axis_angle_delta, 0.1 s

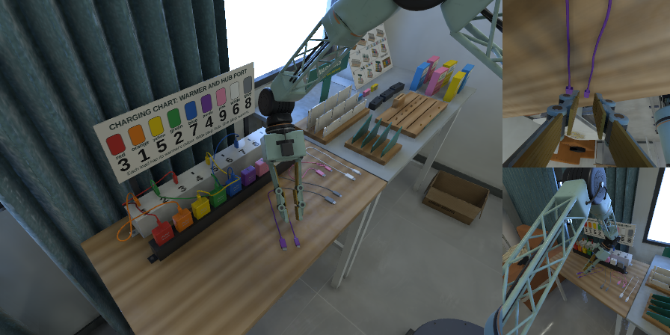R 697 250 63, -57 39 -72, -56 -83 0, 27. Camera 370 715 744, 55 -51 -66, -69 -72 -2

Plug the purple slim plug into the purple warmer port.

position: -2.7 1.7 -2.0; rotation: -0.13 -0.25 -0.96 0.5; gripper: 2.2
